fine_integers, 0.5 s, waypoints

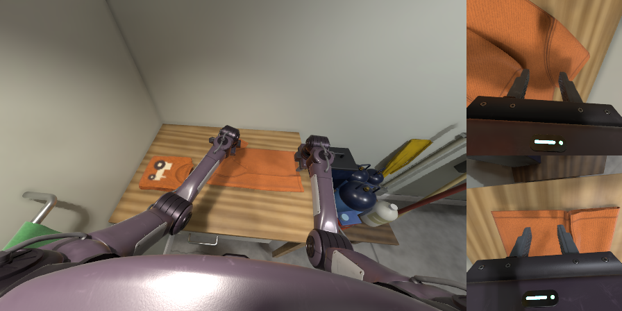R 604 -283 500, 21 0 -98, -98 0 -21, 43. L 676 59 506, 41 0 -91, 91 -1 41, 50. Base. Head 5 52. Camera 129 6 1154, 61 5 -79, 9 -100 0
60366,-28310,50042,-21074,21184,-2259,4339,67629,5946,50583,19948,19800,4237,4995,0,0,0,877,9073

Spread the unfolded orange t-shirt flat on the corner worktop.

60640,-28343,49828,-21083,21193,-2235,4339,67902,5911,50378,19998,19847,4183,4995,7125,-802,-36,900,9071
